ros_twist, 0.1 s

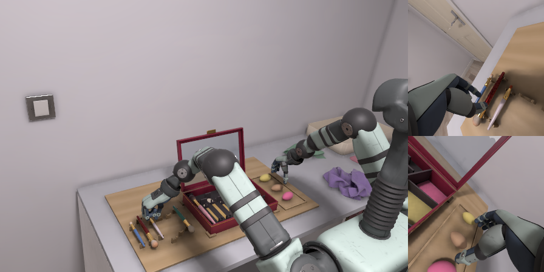R 566 -242 929, -1 0 -100, 98 -18 0, 72, tips 13 -3 105, 18 81 105, 3 81 105, -10 83 102. L 571 321 923, 0 0 -100, -26 -96 0, 6, tips 13 -26 105, 13 -53 105, 5 -36 62, -8 -34 55. Base. Camera -226 695 1670, 74 -51 -45, -53 -84 8

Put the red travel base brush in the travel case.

right_twist: {linear: {x: 0.000, y: 0.000, z: 0.000}, angular: {x: 0.00, y: 0.00, z: 0.00}}
right_gripper: {position: 0.072}
right_thumb: {thumb_x: 0.000, thumb_y: 0.000, thumb_z: 0.000}
right_index: {index_x: 0.000, index_y: 0.000, index_z: 0.000}
right_middle: {middle_x: 0.000, middle_y: 0.000, middle_z: 0.000}
right_ring: {ring_x: 0.000, ring_y: 0.000, ring_z: 0.000}
left_twist: {linear: {x: 0.002, y: 0.015, z: -0.024}, angular: {x: 0.00, y: 0.00, z: 0.18}}
left_gripper: {position: 0.007}
left_thumb: {thumb_x: 0.000, thumb_y: 0.014, thumb_z: 0.000}
left_index: {index_x: 0.001, index_y: -0.022, index_z: 0.001}
left_middle: {middle_x: 0.000, middle_y: 0.000, middle_z: 0.000}
left_ring: {ring_x: 0.000, ring_y: 0.000, ring_z: 0.000}
cmd_vel: {linear: {x: 0.000, y: 0.000}, angular: {z: 0.00}}
